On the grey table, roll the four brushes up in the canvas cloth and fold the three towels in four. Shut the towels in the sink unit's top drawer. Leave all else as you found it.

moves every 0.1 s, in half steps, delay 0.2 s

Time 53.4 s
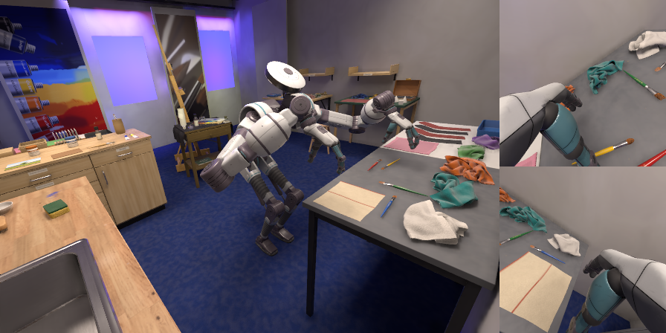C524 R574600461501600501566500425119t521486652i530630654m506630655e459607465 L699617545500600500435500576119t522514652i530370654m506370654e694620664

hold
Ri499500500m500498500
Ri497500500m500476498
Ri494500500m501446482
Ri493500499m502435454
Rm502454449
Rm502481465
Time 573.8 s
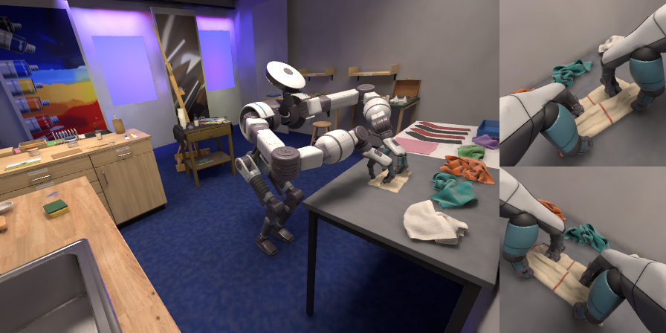C524 R658646504509599508573498431040t521528653i530588655m506588654e532596459 L682646525488599493449500586041t521473653i530412655m506411654e700565661

hold
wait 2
R500494500 L500494500
R500486498 L502486500
R502476498 L502476498
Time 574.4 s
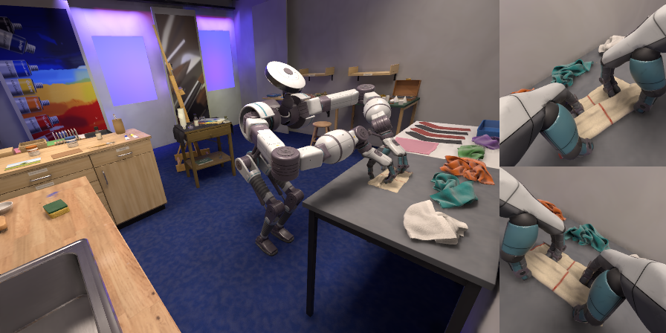C524 R658646504509599508573499431049t521523653i530593655m506593654e532596459 L682646525488599493449500586049t521477653i530407655m506407654e700565661

R502472496498500498500e502480498 L502474496498500500500
R504478498496502494500 L502480496492498497500e499496516
R502488500495504488500 L502488500484496497500e496506524
R502494502495504484500 L500492500482496497500
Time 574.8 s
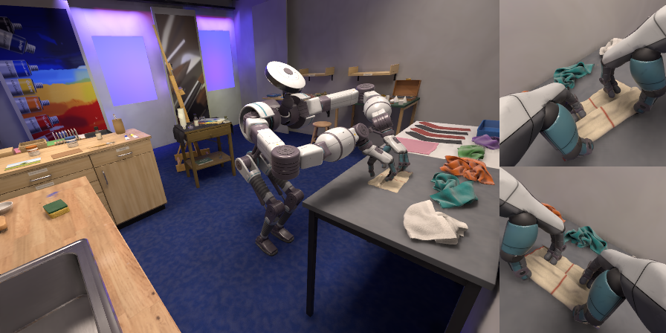C524 R658641504511599507573497431049t521523653i530593655m506593654e532593459 L683641524488599492449501586049t521477653i530407655m506407654e700564663

R502498504495502484500 L498496500482496497500
R506494504493502483500 L498494496482498497500
R506498504493504483500 L498498500482498497500
R506498506493504483500 L498498500480496497500
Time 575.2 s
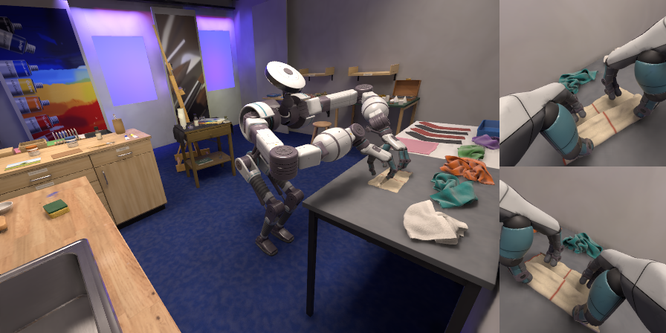C524 R659640504522598503570487430049t521523653i530593655m506593654e530596459 L683639523491597480447513584049t521477653i530407655m506407654e699567668

R506498506495504484500 L496498498480496497500
R506498506495504484500e496512500 L496498498482496497500
R506500506493504483500 L496500498482496497500
R504500506493504483500 L496500498482496497500
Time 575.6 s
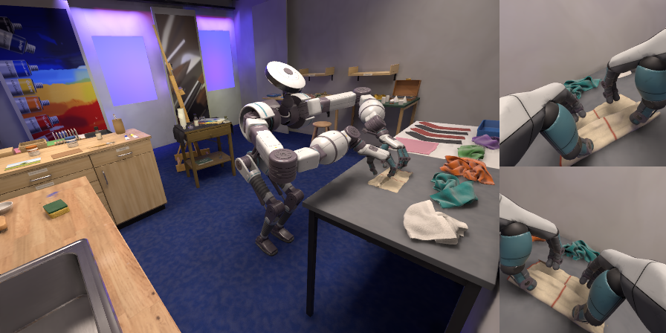C524 R661639505532595498567477429049t521523653i530593655m506593654e529599459 L682639523494595468445524580049t521477653i530407655m506407654e699571672

R504502506493504483500 L498500498482496497500
R504502504493502483500 L498500498480498497500
R502504502495502484500 L498504500482498499500
R500510500497502488500 L500510500486498499500
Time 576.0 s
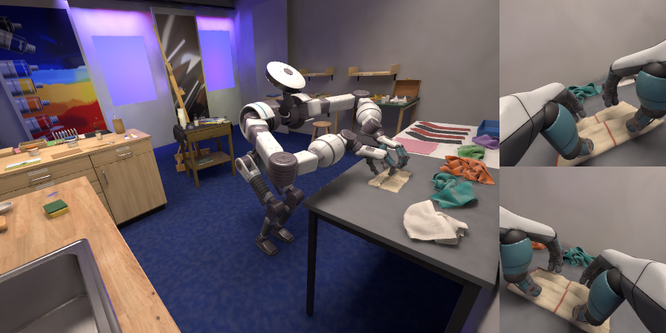C524 R662639506544590492560464429049t521523653i530593655m506593654e529604460 L682638521498589455444536574049t521477653i530407655m506407654e698578676

R500516500496502494500 L502514500490498499500
R502520500e500510502 L502516498e500506498
R502516500500500498500e500504502 L502516498
R500510500
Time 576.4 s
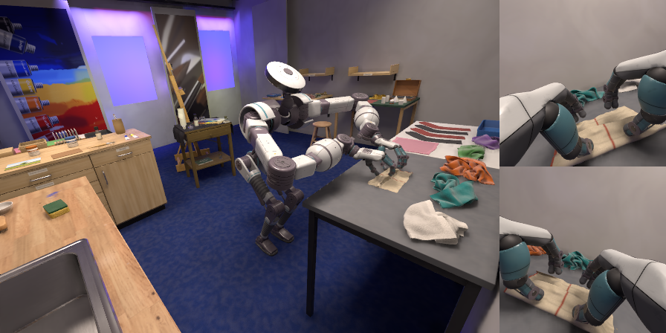C524 R663640506550586489557458429049t521523653i530593655m506593654e527607460 L682639521499585447443543570049t521477653i530407655m506407654e698581678

Rt501498500 Lt500503500
R502506498t500496500
Rt500495500 Lt499506501
Lt499507501
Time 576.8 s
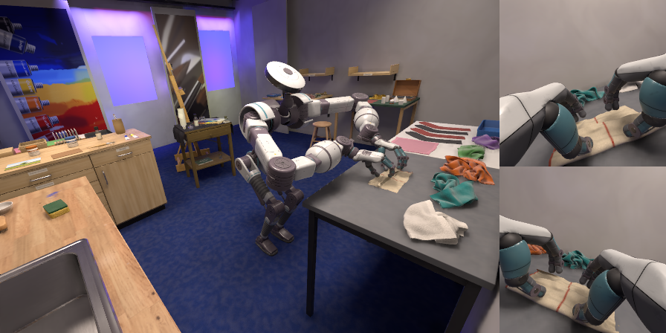C524 R663642506551585489557458429046t521526653i530593655m506593654e527608460 L682641521499585447443543570046t522473653i530407655m506407654e698581677

Rt500494501 Lt499508501
R502502500t500499501i500497500m500498500 L500506500t499501501i500503500m500503500
R502498500t500504501i500493500m500494500 L500500500t499496500i500506500m500506500
R502490500t500508500i500491500m500491500 L502492498t499492500i500509500m500509500
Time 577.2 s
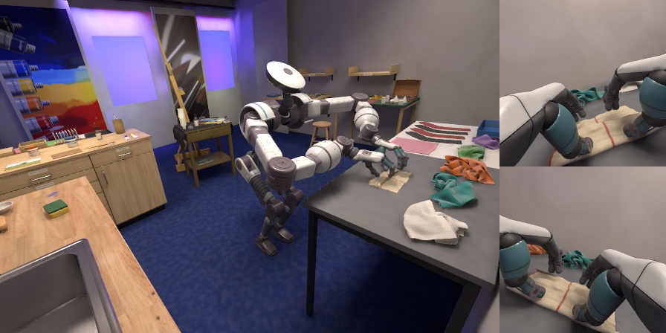C524 R663642506551586490557458429047t522526653i530593655m506593654e527608460 L682641521499585447443543570046t522474653i530407655m506407654e698581677

R502478498t500510500i500490500m500490500 L502480498t500490500i500510500m500510500
R502474496500500502500t500511500i500489500m500490500 L502474498502500500500t500490500i500511500m500510500
R504482494501498508500i500494500m500495500 L504478496508500501500t501500500i500502500m500501500
R507492492505498512500t500503500i500495500m500495500 L507490492512502501500t501490497i500508498m500504499
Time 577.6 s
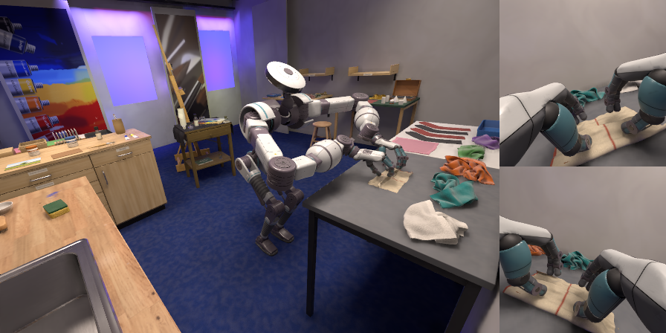C524 R663640506551586490557458429030t522533653i530583655m506584654e527607460 L682639521499585447443543570030t521467653i530416655m506416654e698581677

R507498486507496515500m500499500e506472496 L509498489516502503500t500499500i500503500m500503500
R507500484507496515500t500507498i500493498m500497499e502470494 L509500489518502503500t499499500i500503500m500504500
R505500484505496514500t499501500i500499500m500498500 L511498489518504503500t499501502i500500501m500502501
R505498484505496514500t500503499i500498499m500499500 L511498489516504503500t501490498i500507498m500503499
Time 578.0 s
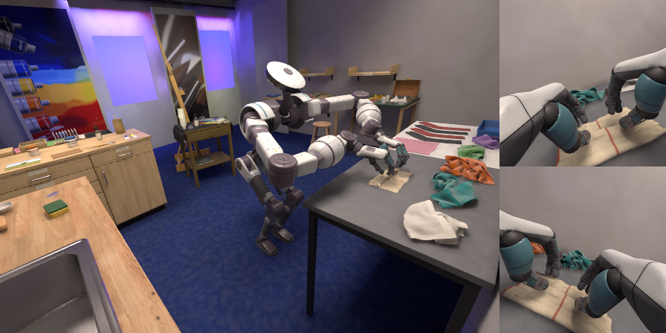C524 R664638504543590494562465429016t522540653i530575655m506577654e529601459 L684636519497589455443536574015t522459652i530425654m506423654e699575673

R505500484507496517500t500498501i500503501 L513498489516502503500t500501500i499500500m500501500e506466470
R507500480507496517500 L513502487518502503500t500501500i500498500
R505502480505496514500 L513502487518502503500
R505500480505496514500m500499500 L513500487516504503500
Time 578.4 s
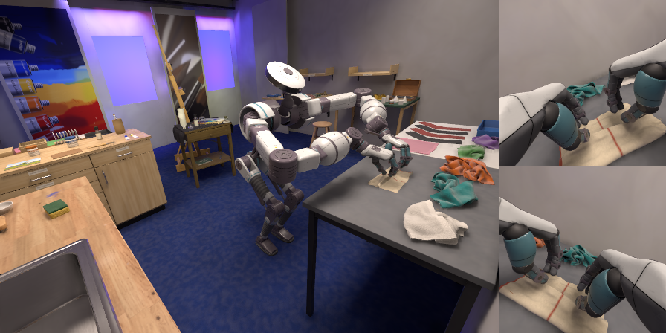C524 R665638501533594499567476430012t522542653i530574654m506576654e530597459 L686637518494594466444525579011t522457652i530427654m506425654e700569667

R505502482505496514500e506476500 L515504489516502503500
R507502480507498515500 L513504487518502503500
R507504482507498515500 L513504487518502503500
R507506484507496515500 L511506487518504503500
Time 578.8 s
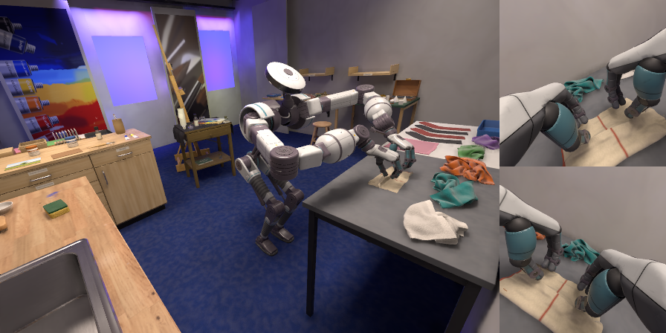C524 R665638497524597503570485431013t522541653i530575655m506575654e531594459 L688637516491597476445516582014t522459653i530425654m506425654e700565662

R509504487505496514500 L511506487516502503500
R509506489505496514500 L509510489514502503500
R507516490503498510500 L507518490512502503500
R505526492502498506500 L507526492508502501500
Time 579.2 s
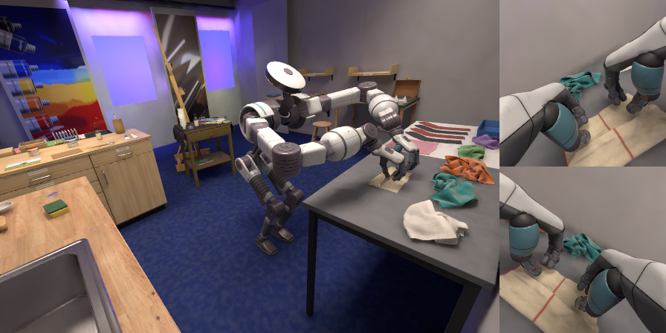C524 R666640494512599508573497432013t522541653i530575655m506575654e535590459 L691639513488599490447503585014t522459653i530425654m506425654e700559652

R504532496 L502530494e501502482
R504528498 L502528496
R502522498 L502520498500500500500
R500516498e498502500 L502516500
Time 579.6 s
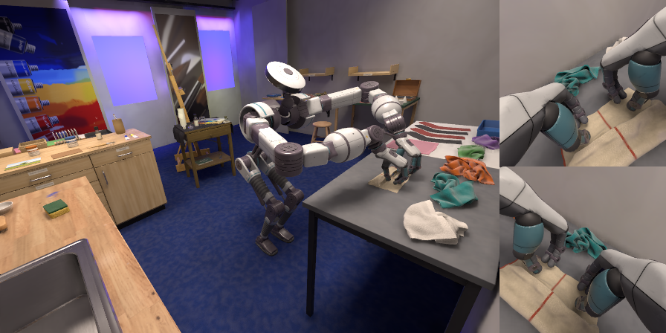C524 R667645493507599510574501433013t522541653i530575655m506575654e536593460 L692644512487599495448498585014t522459653i530425654m506425654e701560648

hold
Lt500501500i500499500
Rm499501501 Lt500497500i500501500m500501500
Lt500494498i500503499m500502499
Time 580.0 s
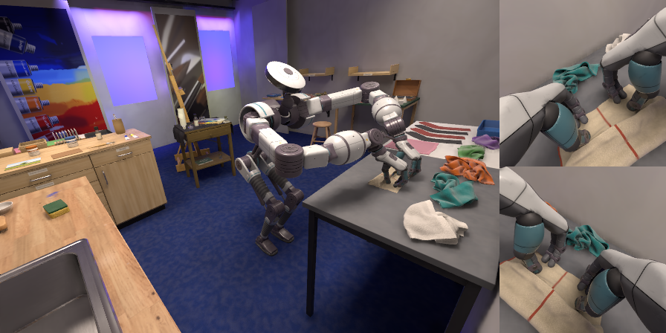C524 R668647492508599509574501433013t522541653i530575655m506574654e536593460 L692647512487599495448498585014t522459653i530425654m506425654e701560648

R498502502t500498500i500502500m499504501 L498500500m500501499
R496502502t500494500i500506500m500508501 L498500502t500505500i500495500m500494500
R496502504t500491500i500509500m500513501 L496500504t500517502i500486501m500486501
R496502504t500489500i500510500m500516501 L496500506t500521502i500483501m500484501
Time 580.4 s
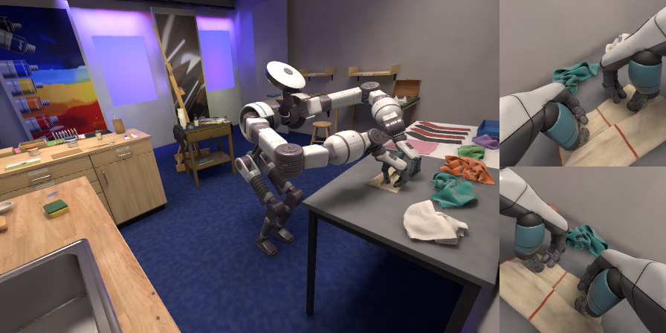C524 R667647493508599509574501433016t521540653i530576655m505576654e536593460 L692647512487599495448498585007t522454651i530427653m506426653e701561648

R496502506t500489500i500511500m500519500 L498502506
R496502506t500492500m501516500 L498502506498500500500m500492500
R496502506m501512500 L498502506i500498500
R496502504 L498502506m500496500
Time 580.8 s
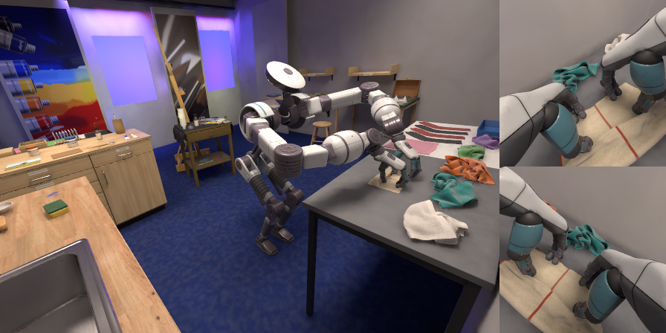C524 R666647494508599509574501433046t521526653i530590655m506595654e535593460 L691646513487599494448498585045t522475653i530409654m506410654e701561650

R496502504m500502501 L498502506
R496502504m500499501 L496502506500500498500
R494502504t500502500i500499500m499504501 L496502506m500500501
R494504506t500506499i500496499m499500500 L496502506m500501501
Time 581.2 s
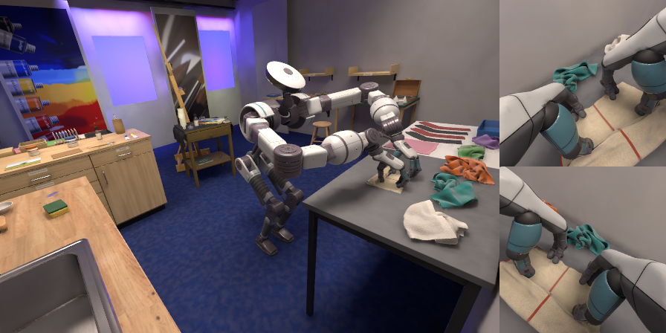C524 R665647495508599509574500433051t521524653i530591655m506601654e534593460 L690647514488599493448499585048t522476653i530408654m506405654e701561651

Rt501511499i500493499m499497500 Lm500502500
R498504502t501514497i500491498m500493499 L498504502m500503500
Lm500503500
Rt499489501i500507501m500491500 Lm501504500
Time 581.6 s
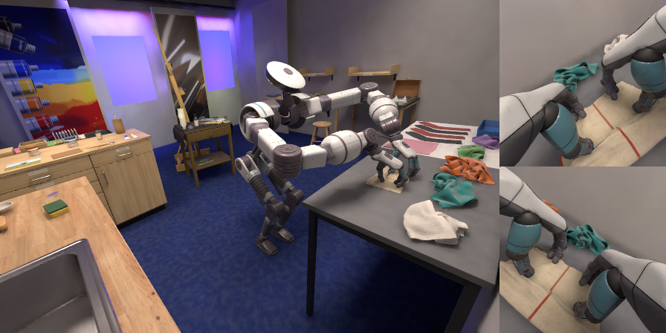C524 R664647495508599509574500433037t522535652i530584654m506601654e534594459 L690646515489599493448500585049t522476653i530408654m506405655e701562652

Rm500491501
Rm500491501
Ri500503500 L500502500t500501500i500499500m500501500
R500500498t500497500i500502500m500497500 L502498498
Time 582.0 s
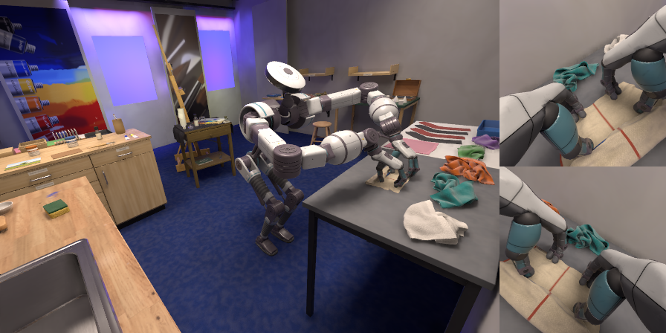C524 R664647495508599509574500433045t521527653i530590654m506593654e534594459 L690646515489599493448500585048t522476653i530408654m506408655e701562652

R502494496 L504494494
R502480496 L504482494m499500500
R500468500m500502500 L502468498m499499500e498486506
R496466506500502496500m500503500 L495464508496498500500e497488520
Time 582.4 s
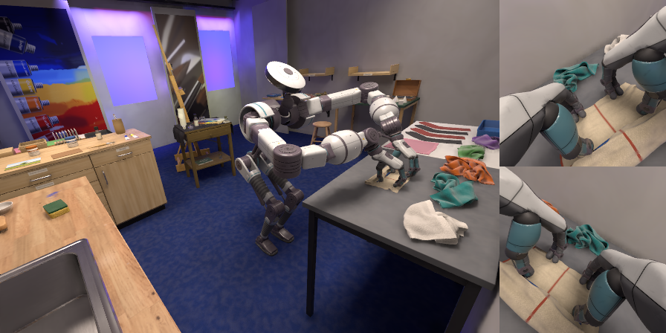C524 R665645495508599509574501433047t521523653i530592654m506590655e534593459 L690645514488599494448499585048t521477653i530407654m506408655e701561651

R491470511497502492500e488486495 L489468513490498499500e496494530
R491478515495502488500 L487478517486498497500
R491486517493504483500m500501500 L487486517482496497500
R491496519493504481500 L485494517480496497500
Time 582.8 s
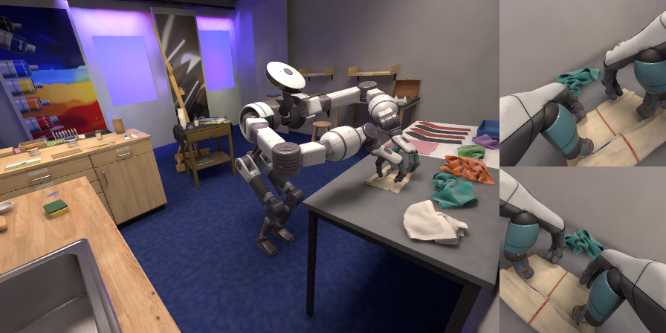C524 R664640496512599508573497432049t521523653i530592654m506592655e533591459 L689639516489599489447503585049t521477653i530407654m505407655e700560655

R492496522493504481500 L483496515480496497500
R492496524493504481500 L483496515480496497500
R492498525493504481500 L483496515480496497500
R494498524493504481500e496516502 L483498515480496497500
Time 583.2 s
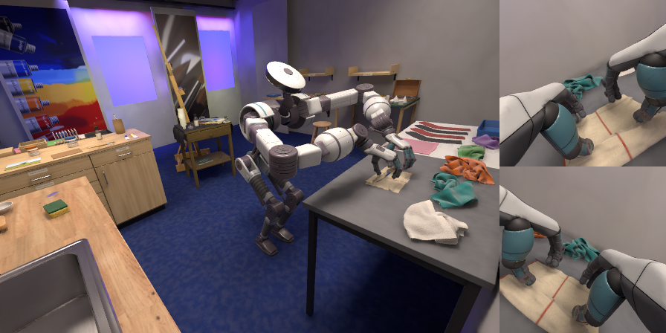C524 R663638501527596502570482430049t521523653i530592654m506593655e529595458 L685637519493596473444518581049t521477653i530407654m505407655e700566666

R494498524493504481500 L485498515480496497500
R494500522493504483500 L485500513480498497500
R495502520493502483500 L487502511480498497500
R495502516493502481500 L489502511480496497500
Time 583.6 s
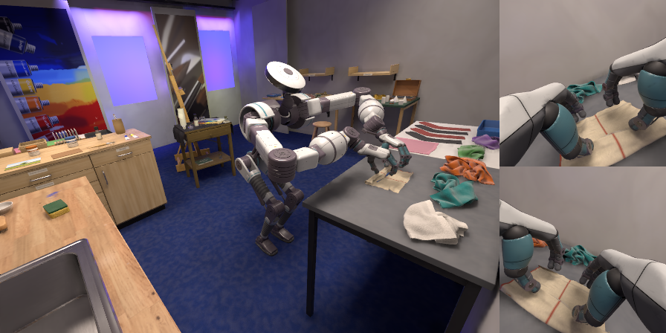C524 R662637505538593497565471430050t521523653i530593654m506593655e528597459 L683636521496592462443529577049t521477653i530407654m505407655e699571672

R495504514493504481500 L489504509480496497500
R495512510495504486500e498522504 L493512508486496497500
R498522506 L496520504492498497500
R500526500498500498500 L500524500496500500500
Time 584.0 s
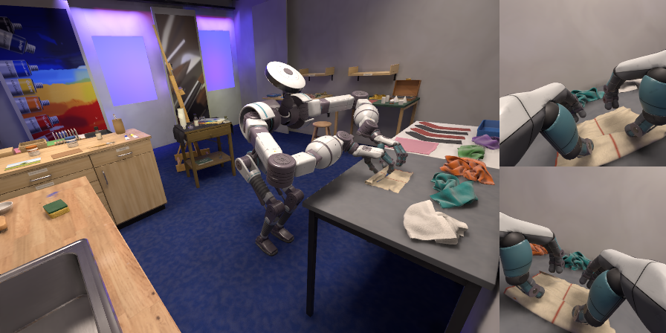C524 R661638508550586491558459430050t521523653i530593654m506593655e527605460 L680637523500586449442542570049t521477653i530407654m505407655e697579679

R500522498 L500520500498500500500e500504496
L500512500
R500504500
L500502500
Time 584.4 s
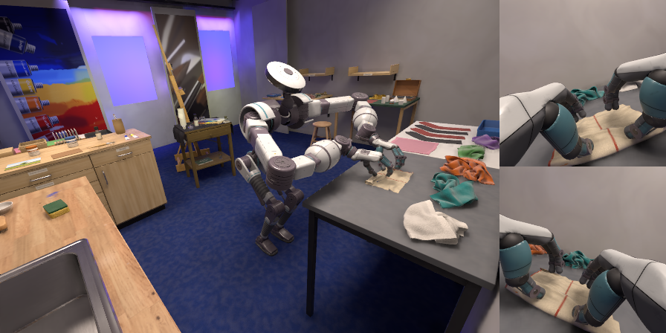C524 R661642508551586490558458430050t521523653i530593654m506593655e527607460 L680640523500585447442543569049t521477653i530407654m505407655e697581678

hold
hold
hold
R502500498 L502500498
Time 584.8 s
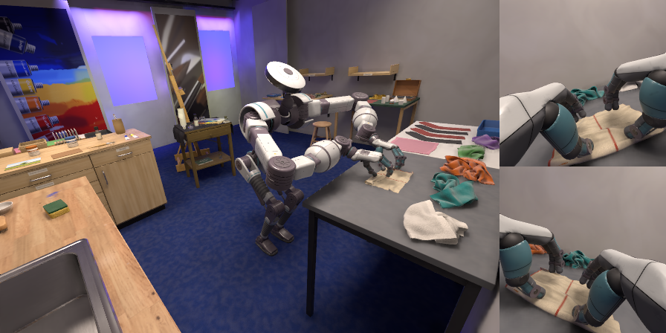C524 R661642508551586490558458430049t521523653i530593654m506593655e527607460 L680641523500585447442543569049t522477653i530407654m505407655e697580678

R504500494 L504500494
R507500492 L507500492
R507500490 L509500491
R509500489 L509500489
R509500489 L509500489
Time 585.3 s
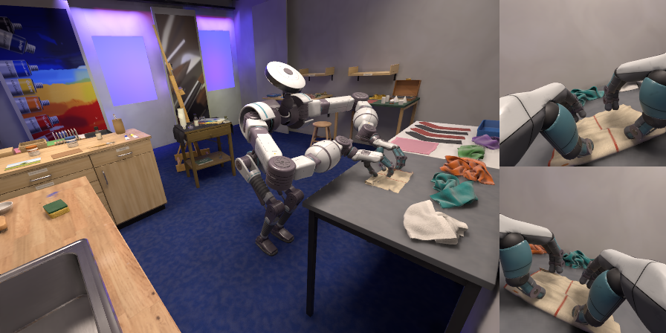C524 R662642507551586490558458430049t521523653i530593654m506593655e527607460 L681641522500585447442543569049t522477653i530407654m505407655e698580677

R511500489 L509500489
R511500489 L511500489
R511498487 L511500487
R509498487e500492498 L509500487
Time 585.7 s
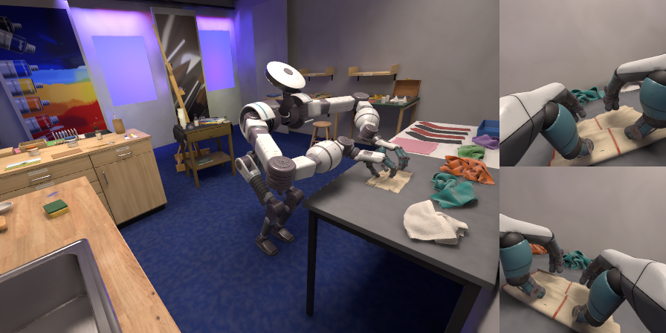C524 R664642505550586490558458430049t521523653i530593654m506593655e527607460 L683641520500585447442543569049t522477653i530407654m505407655e698580675

R509500487e502492498 L509500487
R509500489e502494498 L511498489
R509500489 L511500489
R509498491 L509500491
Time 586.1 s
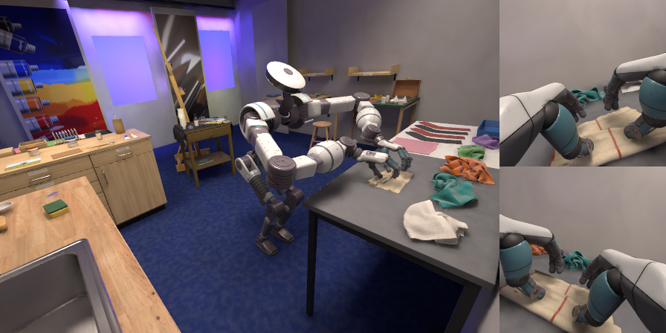C524 R666642502551586490558458430050t521523653i530593654m506593655e527606460 L685641517500585447442543569049t522477653i530407654m505407655e699580673

R507500490 L507500490
R507500492 L507500492
R504500494 L504500494
hold
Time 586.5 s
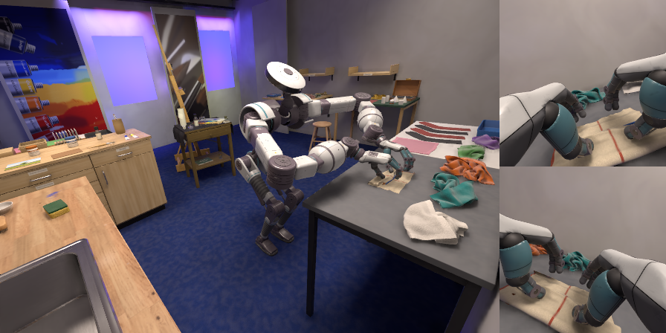C524 R668642500551586490558458430050t521523653i530593654m506593655e527606460 L687640515500585447442543569049t522477653i530407654m505407655e699580671

hold
hold
hold
R500494500 L500494500e500490500
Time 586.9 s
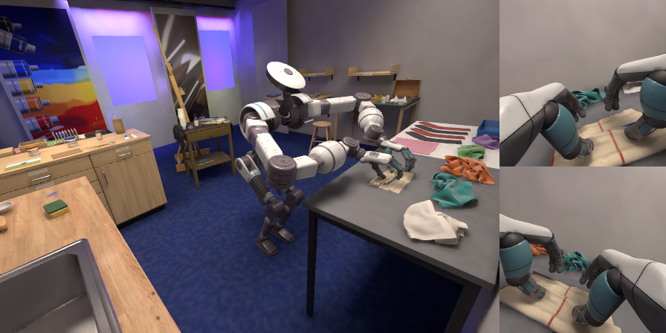C524 R668642499551586490558458430050t521523653i530593654m506593655e527606460 L687640514500585447442543569049t522477653i530407654m505407655e699580671

R498486500 L498486502
R498476502 L498478504
R498474504502500502500 L498478504504500502500
R500480502503500508500 L500482502510502503500
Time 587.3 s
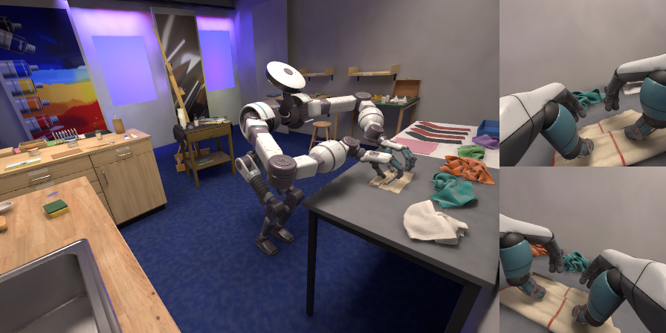C524 R668640499551586490558458430050t521523653i530593654m506593655e527604460 L687639515500585447442543569049t522477653i530407654m505407655e699578671

R500492498507498515500e508470497 L500492500516504505500
R500500496509496517500e506470496 L502498498518504505500
R500498496509496517500 L502498498518504507500
R498500498509498517500 L502498500520504507500
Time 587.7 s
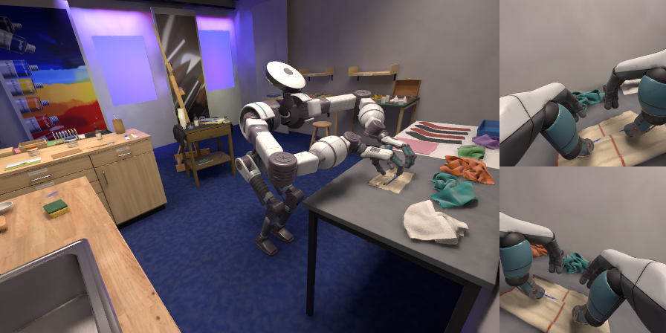C524 R668637500545589494561464430050t521523653i530593654m506593655e529599459 L687636515497589454442536573049t522477653i530407654m505407655e699573670

R498498496509498517500 L504498500520504505500
R498498496509498517500 L502498500520504505500e500460476
R498500496511496517500 L504500500518504505500
R498500494511496517500 L504498500518504505500
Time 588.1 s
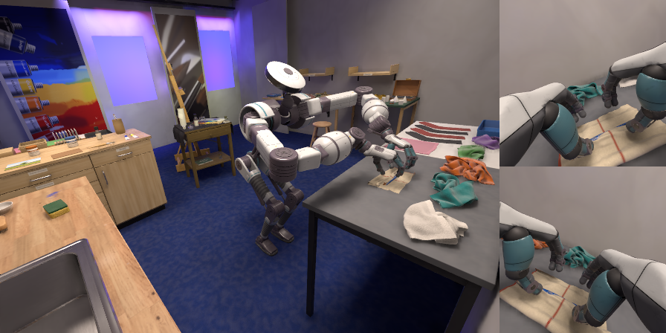C524 R667637499535594499566475429050t521523653i530593654m506593655e530596459 L687636516492593464443525578049t522477653i530407654m505407655e700568667

R498500494509498517500e510476499 L504502500520504505500e502480476
R500500494509498517500 L504500498520504505500e503492480
R500502496509496517500 L504502500520504507500
R500500494509496517500 L504500500518504507500
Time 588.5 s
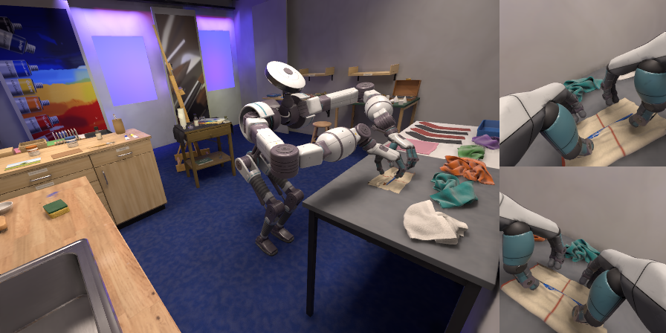C524 R666637499524597507569488429050t521523653i530593654m506593655e532592459 L688636516488597477444513582049t522477653i530407654m505407655e700562662

R498502496509498517500 L504502498518504505500
R498502494509498517500 L504502498518504505500
R500502496509498517500 L504502498520504505500
R502502496509498517500 L504502498520504505500
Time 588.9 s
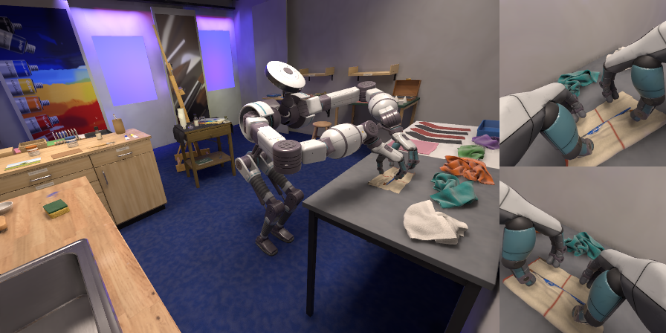C524 R665637498512598514571501430050t521523653i530593654m506593655e534588459 L688637517483598490447499585049t522477653i530407654m505407655e700559657

R502502496509496517500 L502502498518504505500
R500508496509496515500 L502506496518502507500
R502512498511498515500 L502510496518502507500
R502522498511500513500 L502520496516502507500e499492464
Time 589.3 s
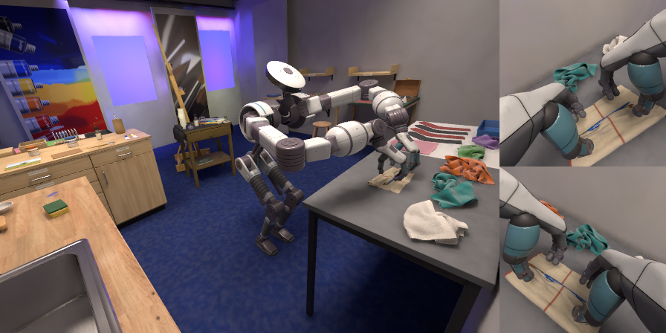C524 R665638498498598522572516433050t521523653i530593654m506593655e539587460 L689637517478597505450484585049t522477653i530407654m505407655e700556649

R502526498509500509500e510510503 L502528496512502507500
R500526498508500507500e502506500 L502528498508500507500
R502512498506500502500 L500516498504500504500
R500510500 L500512500
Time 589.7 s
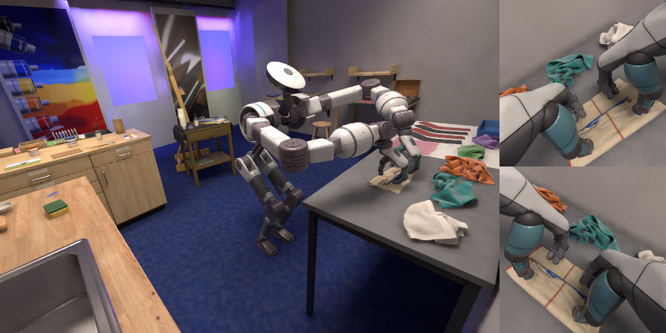C524 R665642498490595528571526434050t521523653i530593654m506593655e541589461 L689641517473595515452473583049t522477653i530407654m505407655e700556643

hold
L500500500
hold
hold
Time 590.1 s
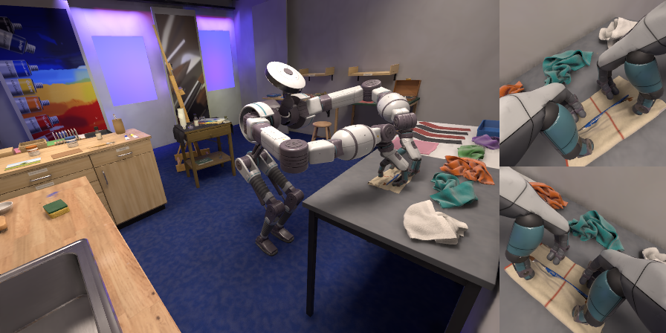C524 R665644498489595531570529435050t521523653i530593654m506593655e541589461 L689644517471594517452471583049t522477653i530407654m505407655e700557642

R498500502 L500500502
R496500504 L498500504
R496500506 L496500506
R493498508 L494500506
R491500509500500502500 L493500508
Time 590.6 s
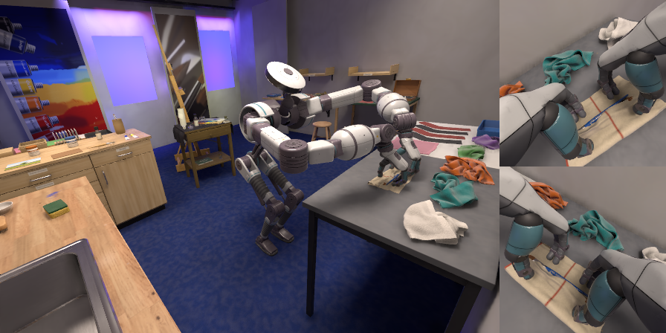C524 R664644498489595531570529435050t521523653i530593654m506593655e541589461 L689644517471594517452471583049t522477653i530407654m505407655e700557642

R489500511 L493500510
R491500513 L491500511
R491500513 L491502511
R489500513 L491500509
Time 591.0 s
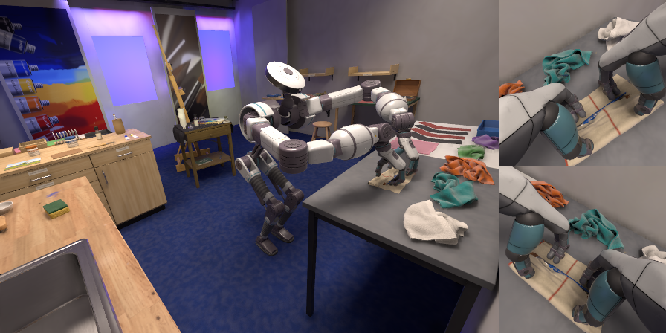C524 R662644500489595530570529435050t521523653i530593654m506593655e540589461 L687644519471594517452471583049t522477653i530407654m505407655e700557644

R489500511 L491500509
R489500511 L491500511
R489500511 L491500511
R491500511 L493500510
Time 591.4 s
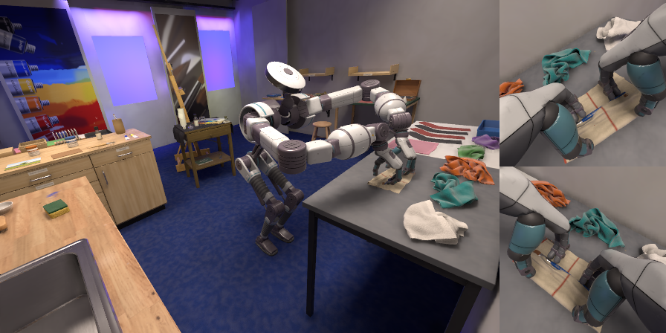C524 R660644503489595530570529435050t521523653i530593654m506593655e539590460 L685644521472594517452471583049t522477653i530407654m505407655e700557646

R493500510 L493500508
R496500506 L496500506502500500500
R496500504
L498500500
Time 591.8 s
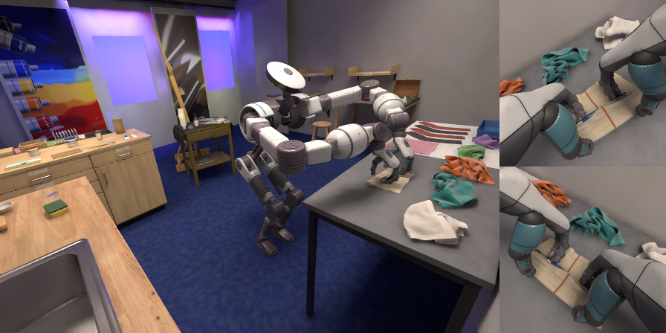C524 R659644505489595530570529435050t521523653i530593654m506593655e538590460 L684644523472594517452471583049t522477653i530407654m505407655e700557648

hold
hold
hold
R500498500t500503500i500497500m500496500 L500498500t500496500i500503500m500504500
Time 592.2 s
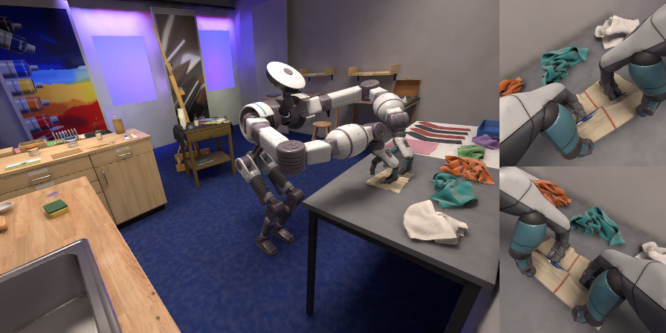C524 R658644505489595530570529435050t521523653i530593655m506593655e538590460 L684644523472594517452470583049t522477653i530407654m505407655e700557648

R502492498t500507500i500493500m500493500 L502492498t500493500i500506500m500508500
R504486496t500510500i500490500 L504486498t500490500i500509500m500506500
R504484496t500504500i500495500m500494500 L504484496t500496500i500504500m500506500
R500488498496500496500t500503500i500496500m500495500e500486500 L500488498496500498500t500496500i500504500m500504500
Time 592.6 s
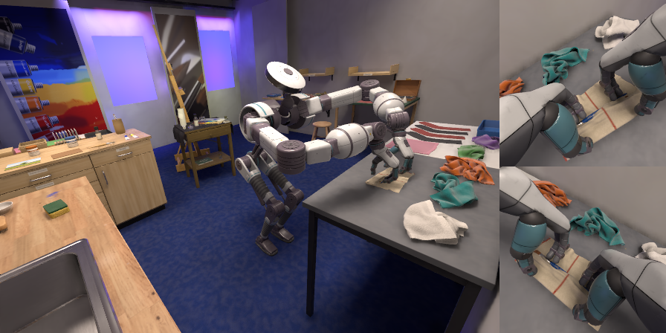C524 R658643505489595530570529435040t521527653i530588655m506588655e538590460 L684643523472594517452470583039t522472653i530412654m505413655e700557648

R498494502494502494500t500503500 L498494500492500495500t500498499m500502499
R498498504492502493500t500499500i499500500m500499500 L498498502492500493500t500489497i500507498m500504498
R498500504492502493500t500504499i500496499m500497499 L498500504492502493500t499499500i500502500m500501500
R498500502490500493500t500501500i500499500m500499500 L498500504492502493500t500497500i500502500m500501500e499500516
